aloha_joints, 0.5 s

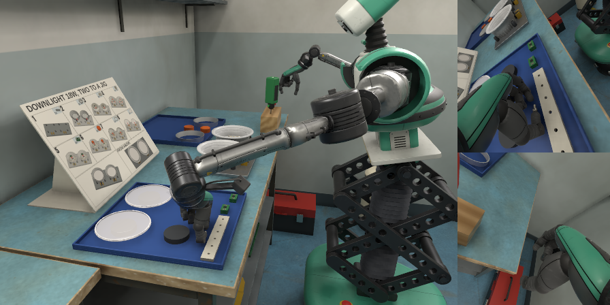R joints 141 124 -108 122 -106 75 -172, 383 -518 899, 1 -1 -100, 99 -17 1, 35, tips 15 13 125, 15 81 125, 6 43 74, -10 40 66, -22 39 59. L joints 100 68 -108 39 140 -92 -115, 471 566 783, -1 0 -100, -16 99 0, 11, tips 17 -29 106, 17 -65 108, 6 -43 74, -10 -40 66, -22 -39 60. Torso joints 158. Base. Camera 263 1178 1229, 22 -91 -36, -97 -24 0
[1.753, 1.193, -1.882, 0.682, 2.436, -1.600, -2.014, 0.11, 0.017, -0.029, 0.106, 0.017, -0.065, 0.108, 0.006, -0.043, 0.074, -0.010, -0.040, 0.066, -0.022, -0.039, 0.060, 2.467, 2.169, -1.884, 2.127, -1.855, 1.315, -3.001, 0.36, 0.015, 0.013, 0.125, 0.015, 0.081, 0.125, 0.006, 0.043, 0.074, -0.010, 0.040, 0.066, -0.022, 0.039, 0.059, 0.158, 0.000, 0.000, 0.000]

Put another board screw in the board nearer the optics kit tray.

[1.754, 1.194, -1.882, 0.683, 2.436, -1.600, -2.013, 0.02, 0.017, -0.034, 0.106, 0.018, -0.056, 0.108, 0.006, -0.043, 0.074, -0.010, -0.040, 0.067, -0.021, -0.039, 0.060, 2.467, 2.169, -1.884, 2.127, -1.855, 1.315, -3.001, 0.36, 0.015, 0.012, 0.125, 0.015, 0.080, 0.126, 0.006, 0.044, 0.075, -0.010, 0.041, 0.066, -0.021, 0.039, 0.059, 0.158, 0.000, 0.000, 0.000]
